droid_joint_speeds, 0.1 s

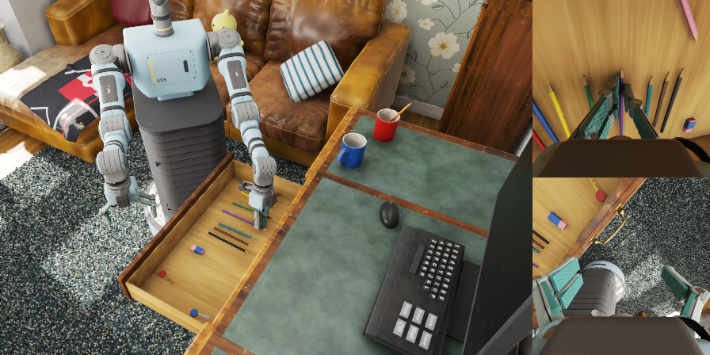R joints 69 0 45 0 -115 0, 552 -212 156, 0 0 -100, 0 -100 0, 120. L joints 60 -1 32 7 -84 45, 578 174 19, 14 -13 -98, 69 -70 19, 6. Torso joints 167. Camera 1423 -44 1139, -67 19 -72, 28 96 0

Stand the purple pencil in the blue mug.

[-0.03, 0.00, 0.07, 0.00, -0.04, 0.00, 0.00, -0.33, 0.03, 1.07, -0.03, -0.56, 0.02, 1.00, 0.000]
